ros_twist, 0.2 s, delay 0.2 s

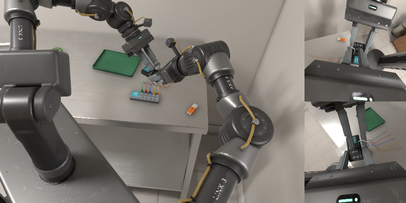R 506 255 1078, -17 72 -68, 97 25 1, 39. L 513 280 1104, 18 -69 -70, -97 -24 0, 20. Camera 32 -301 1741, 43 52 -74, 78 -63 1

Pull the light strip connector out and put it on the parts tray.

right_twist: {linear: {x: 0.000, y: 0.000, z: 0.000}, angular: {x: 0.00, y: 0.00, z: 0.00}}
right_gripper: {position: 0.030}
left_twist: {linear: {x: 0.000, y: 0.000, z: 0.000}, angular: {x: 0.00, y: 0.00, z: 0.00}}
left_gripper: {position: 0.020}
